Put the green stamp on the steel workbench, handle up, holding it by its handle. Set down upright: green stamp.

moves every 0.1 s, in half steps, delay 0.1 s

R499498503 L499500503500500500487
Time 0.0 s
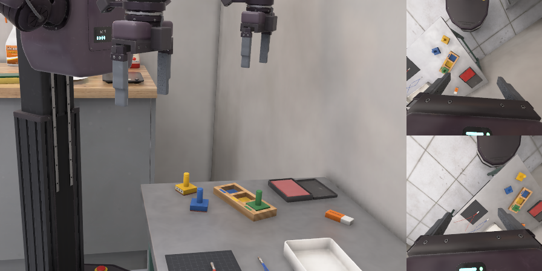C517 R473542440500600500547500588110e400460454 L531538540500600500547500588110e505458610

L499508489499502498500
L498520469495506496474
L501532444493508492500
L502546426491510489460
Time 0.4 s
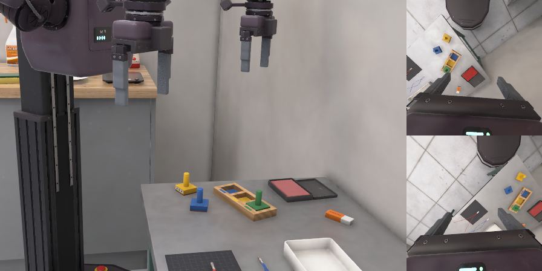C517 R473542440500600500547500588110e400460454 L532544530504600497551501586110e507460606

L501554417490512487500
L500558418490514487460
R497498504 L501562421489514488460
L501564424489514488460e516558443
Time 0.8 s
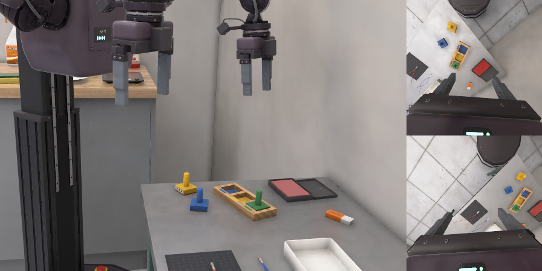C517 R473542440500600500547500588110e400460454 L532558512512599489560501580070e509467593

L503568427489512488472
L502572430489512488500
L501574433490514487500
L500576436490514487500e502568451
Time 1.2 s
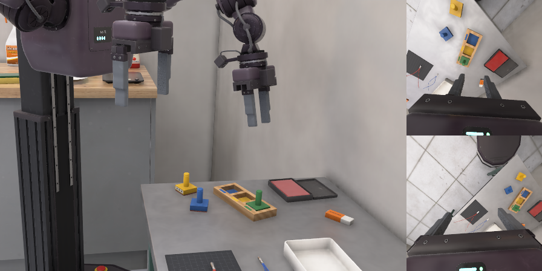C517 R473542440500600500547500588110e400460454 L533574496519596481568501574044e510479581

L501574444489512488500
L502570455491512489500
L502556467492510491500
L501542477493506492500
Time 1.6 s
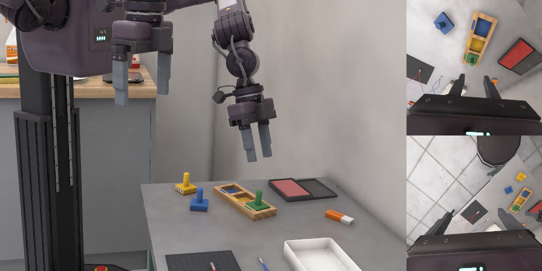C517 R473542440500600500547500588110e400460454 L533588486524593474573500568044e510492573

L500524488495504496500
hold
hold
hold
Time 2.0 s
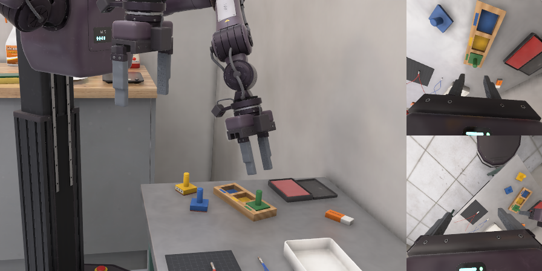C517 R473542440500600500547500588110e400460454 L533590485525593472574500567044e510494572

hold
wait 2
L498498505
hold
hold
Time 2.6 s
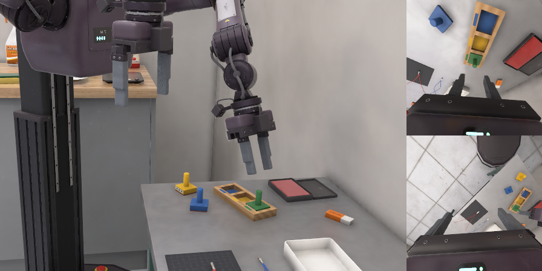C517 R473542440500600500547500588110e400460454 L533590485525593472574500567044e510494572

L499502503
L500518500
L503540498499500498500
L504552495
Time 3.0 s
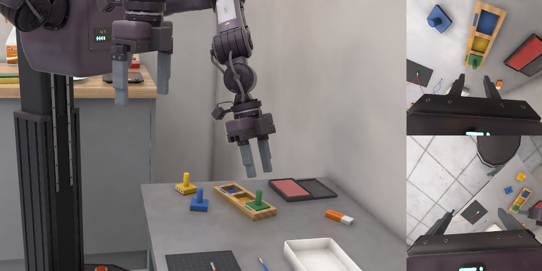C517 R473542440500600500547500588110e400460454 L534596484526593472574500567044e510497571

L503556494e498562488
L505548497e498562492
L504540500500500500460
L502524499500500500460
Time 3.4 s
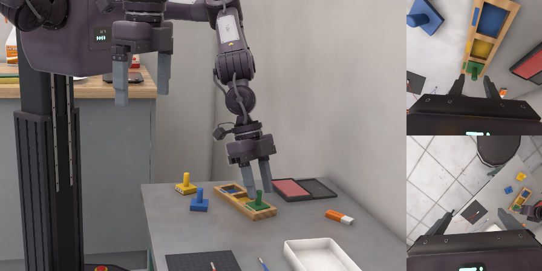C517 R473542440500600500547500588110e400460454 L535607483525593472574500567044e509508569

L500512500499500498460
L497506502499500498461
hold
L499498503
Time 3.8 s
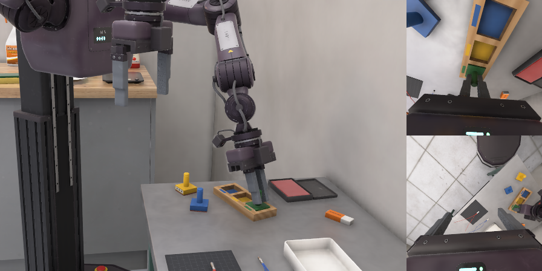C517 R473542440500600500547500588110e400460454 L535608483526592472574499567013e509509569

hold
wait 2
L499488503
L500478504
L500468504
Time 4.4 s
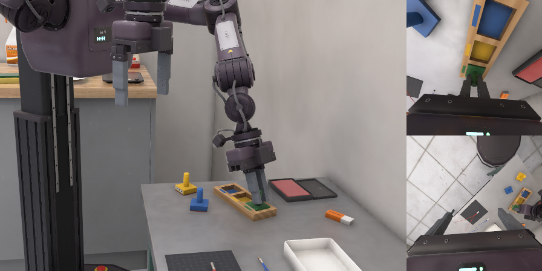C517 R473542440500600500547500588110e400460454 L535607482526592472574499567013e509508569

L497462502
L483458491
L469460478
L454472466
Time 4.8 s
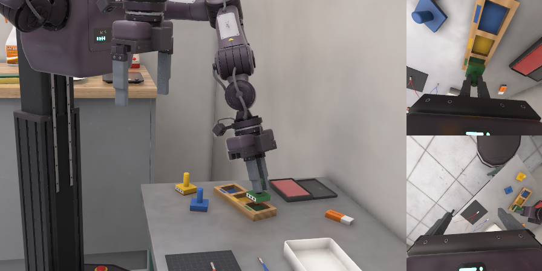C517 R473542440500600500547500588110e400460454 L532598480526592472574499567013e509504568

L443486456
L441504457
L450514464
L462522473e469542469
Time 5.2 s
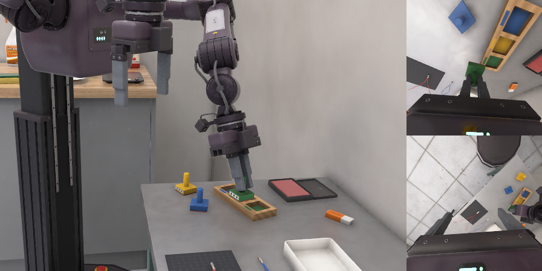C517 R473542440500600500547500588110e400460454 L520598470526593473574499567013e501507560

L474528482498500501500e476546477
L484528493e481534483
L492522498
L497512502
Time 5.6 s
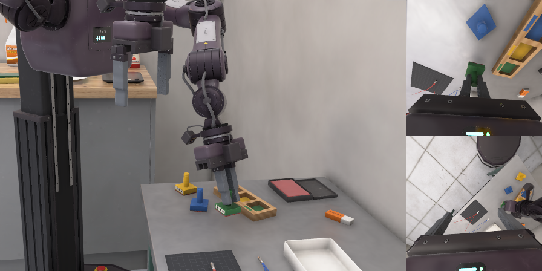C517 R473542440500600500547500588110e400460454 L517604467526593472574500568013e498514557

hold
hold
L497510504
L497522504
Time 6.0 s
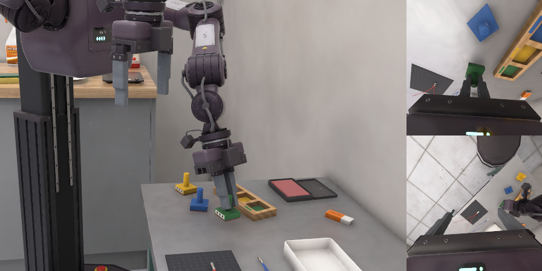C517 R473542440500600500547500588110e400460454 L516605467526592472574500567013e498515557

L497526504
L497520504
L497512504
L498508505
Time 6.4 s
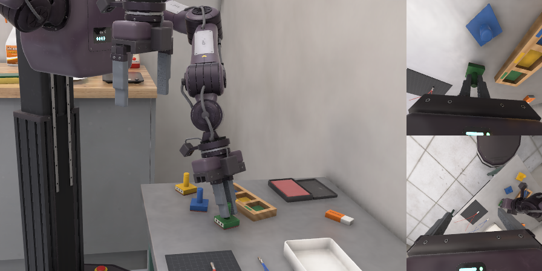C517 R473542440500600500547500588110e400460454 L516610467526592472574500568013e497517556

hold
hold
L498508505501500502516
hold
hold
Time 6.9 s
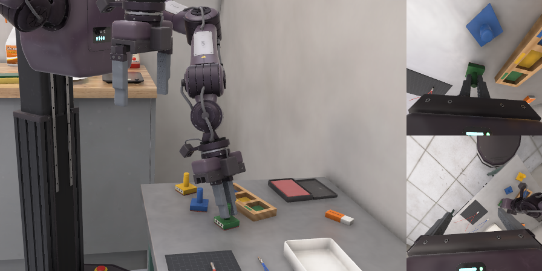C517 R473542440500600500547500588110e400460454 L516610467526592472574500568013e496517556

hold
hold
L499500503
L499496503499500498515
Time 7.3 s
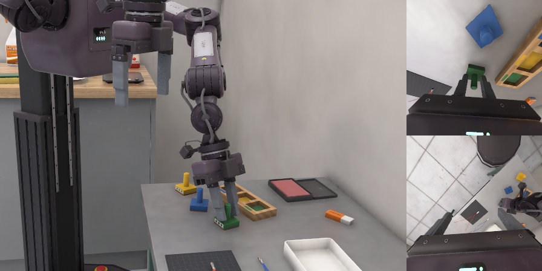C517 R473542440500600500547500588110e400460454 L516611467525593472574500567029e496518556

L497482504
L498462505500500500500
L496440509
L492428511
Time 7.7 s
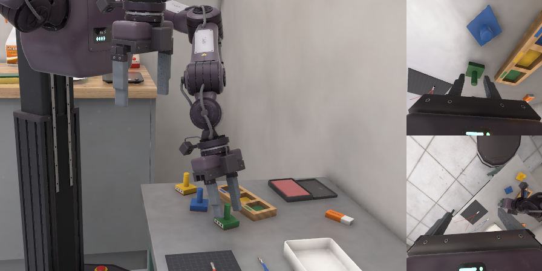C517 R473542440500600500547500588110e400460454 L516606467526593472574500567045e499514558

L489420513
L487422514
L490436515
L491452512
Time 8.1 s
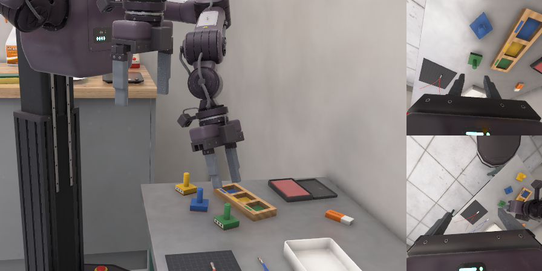C517 R473542440500600500547500588110e400460454 L514588470526592472574500567045e503505561

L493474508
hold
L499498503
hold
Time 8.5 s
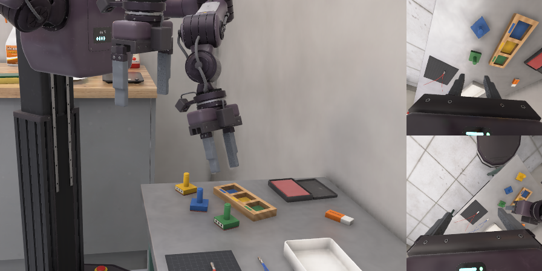C517 R473542440500600500547500588110e400460454 L513585471526593472574500567045e504504562

hold
hold
hold
hold
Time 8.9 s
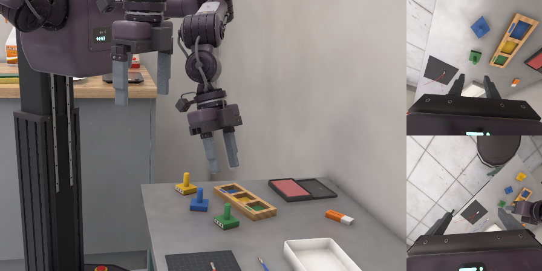C517 R473542440500600500547500588110e400460454 L513584471526593472574500567045e504504562

hold
hold
hold
hold
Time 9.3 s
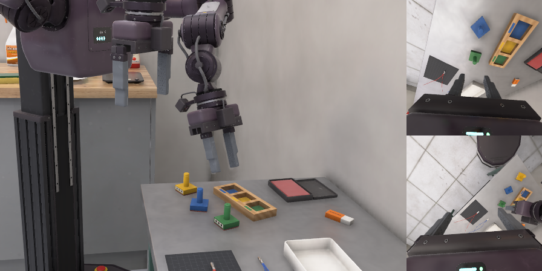C517 R473542440500600500547500588110e400460454 L513584471526593472574500567045e504504562

done
